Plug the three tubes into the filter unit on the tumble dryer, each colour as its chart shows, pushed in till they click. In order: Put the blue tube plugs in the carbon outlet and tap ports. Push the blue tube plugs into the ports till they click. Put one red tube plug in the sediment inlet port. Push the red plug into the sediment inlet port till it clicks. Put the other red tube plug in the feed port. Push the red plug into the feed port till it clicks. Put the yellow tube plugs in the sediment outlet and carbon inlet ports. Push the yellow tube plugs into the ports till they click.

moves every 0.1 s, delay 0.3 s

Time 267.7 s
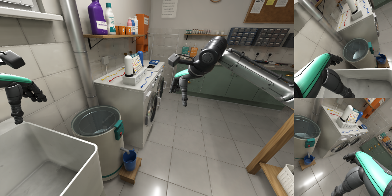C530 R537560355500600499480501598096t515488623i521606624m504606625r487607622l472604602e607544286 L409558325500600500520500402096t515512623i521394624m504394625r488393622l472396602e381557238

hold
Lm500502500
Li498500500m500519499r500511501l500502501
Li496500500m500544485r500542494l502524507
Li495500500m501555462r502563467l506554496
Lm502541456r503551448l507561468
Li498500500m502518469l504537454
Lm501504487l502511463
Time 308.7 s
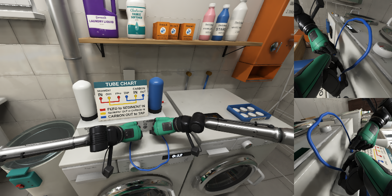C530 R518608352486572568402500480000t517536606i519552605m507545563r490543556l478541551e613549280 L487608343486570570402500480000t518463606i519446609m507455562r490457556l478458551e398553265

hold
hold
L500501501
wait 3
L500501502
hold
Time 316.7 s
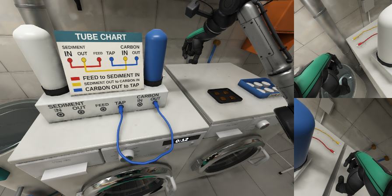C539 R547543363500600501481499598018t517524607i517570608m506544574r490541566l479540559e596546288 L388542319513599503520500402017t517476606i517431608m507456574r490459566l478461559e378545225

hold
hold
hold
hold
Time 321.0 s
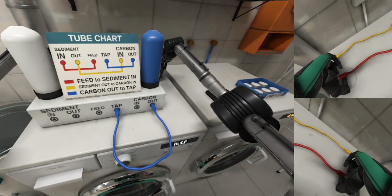C538 R523580399500600500480500598018t517524607i517570608m506544574r490541566l479540559e562549300 L411579375513599503519500402017t517476606i517431608m507456574r490459566l478461559e411550268

R500505500 L500504499
R500502499 L500502500
L500501500
Rt500505500i500495500 Lt500495500i500505500
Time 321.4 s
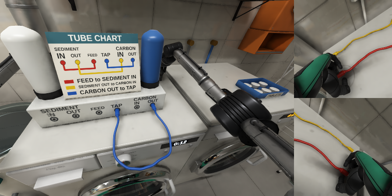C538 R523583399500600500480500598018t517524607i517569608m506544574r490541566l479540559e563551300 L411582375513599503519500402017t517476606i517431608m507456574r490459566l478461559e410552267

R500502500
L500500500i500505500
R500501500i500495500 Li500505500
Rt500502500 Lt500499500i500505500
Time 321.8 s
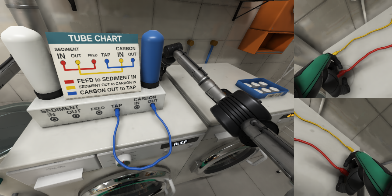C538 R523583399500600500480500598012t517528607i517566608m506544574r490541566l479540559e563551300 L411582376513599503519500402011t517472606i517435608m507456574r490459566l478461559e411552267

Rt500502500i500495500 Lt501498500i501505500
Rt500503500i500495500 Lt501497500i501505500
Rt500503500 Lt500496500i501505500
Rt500504500i500495500 Lt500499500i500501500
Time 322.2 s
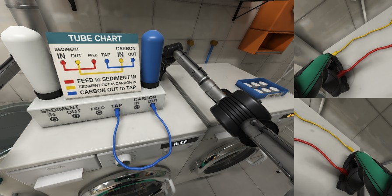C538 R523583399500600500480500598007t517530606i518561607m506544574r490541566l479540559e563551300 L411583376513599503519500402006t518469607i518440608m507456574r490459566l478461559e411552267

Rt500500499i500499499 Lt500498498i500503497m500500499r500500499
R500502500t501503498i501496498m500500498r500500498l500500499 L501501500t501495497i501506496m500500497r500500497l501500497
Rt501506496i501494496m500500497r500500497l500500497 Lt501493496i502507495
Rt501507497m500500497 L500501500i501507497m500500497r500500497
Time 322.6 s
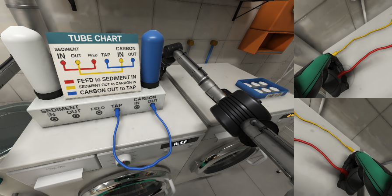C538 R523583399500600500480500598005t517531606i518558607m506544574r490541566l479540559e563551300 L411583376514599503519500402004t518468606i518442608m507456573r490459565l478461559e411552267

Rt500507497i501493497m500500497r500500497 Lt500493497i501508497m500500497r500500497l501499498
Rm500500497r500500497l500500498 L500501500m500500497l501499498
Rm500500497l501501498 Lm500500497r500500497l500499498
Rm500500497r499500497l501501498
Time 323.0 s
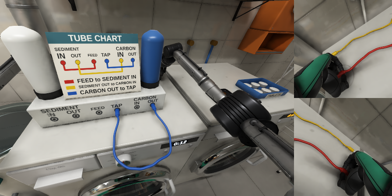C538 R523583399500600500480500598002t518534606i518558607m506544570r491540562l479540556e563552300 L411583376513599503519501402002t518467606i518442608m507456569r490459561l479460556e411552267

Rm500500497l500501498 Lm500500497r500499497l500500498
Rm500500497r500501497l500500498
Lm500500497r500499498l500499498
Rm500501497r500501498l500501498
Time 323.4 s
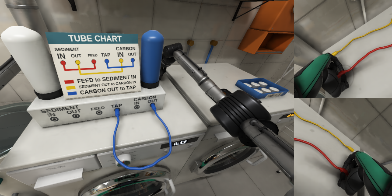C538 R523583399500600500480500598002t517534606i518558607m506544566r490540559l479541553e563552300 L411583376513599503519501402002t518467606i518442608m507456566r490459558l479460553e411552267

Lm500499498r499499498l500499499
hold
R500499500r500501499 L500500500
R500495500 L500496500
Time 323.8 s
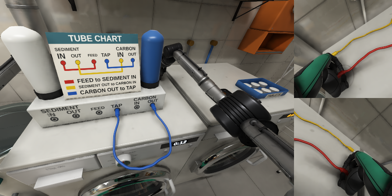C538 R523583399500600500480500598003t517534606i518558607m507545563r490541557l478542551e563552300 L411583376513599503519501402002t518467606i518442608m507456563r490458556l478459552e411552267

R499487498 L499487498
R497476496 L498476494500499500500
R495466491 L495467488
R492460487500499499500 L492461482500499501500
R489456484500498499500 L490457478499498501500
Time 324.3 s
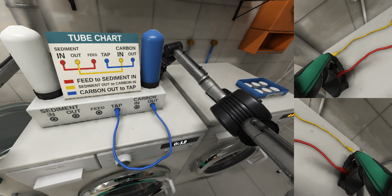C538 R522580398500600500480500598003t517534606i518558607m507545563r490542556l478542551e563550299 L411579375513599503519500402003t518467606i518442608m507455563r490458556l478458551e410551266

R487454482500498500500 L490455475499498501500
R488452482501498501500 L491453475501498501500
R490452483503498501500 L492451477503498502500
R492451485505498501500 L493450479505498502500e486485490
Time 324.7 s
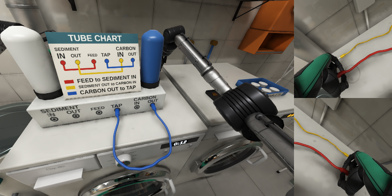C538 R518561392500600501478499598003t517534606i518558607m507545563r490542556l478542551e563544300 L407561366512599503522500402003t518467606i518442608m507455563r490458556l478458551e403547263

R494450487508498502500e506484500 L495450480507498503500
R497450486509498502500 L498451480508498503500
R499452483509499502500 L501451478508498503500
R502455477508499503500 L504455473508499503500
